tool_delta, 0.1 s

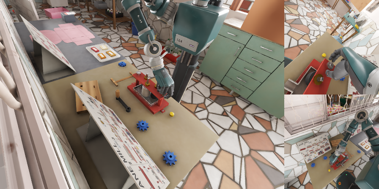R 159 473 499, 0 100 0, 69 0 -72, 36, tips 15 21 124, 24 72 125, 6 72 126, -10 40 66, -22 39 59. Base. Camera 592, 8 71 70, 99 -11 0

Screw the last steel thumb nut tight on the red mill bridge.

R499502499500500462499t500500500i500499500m500501500r500500499l500500500 B500500500
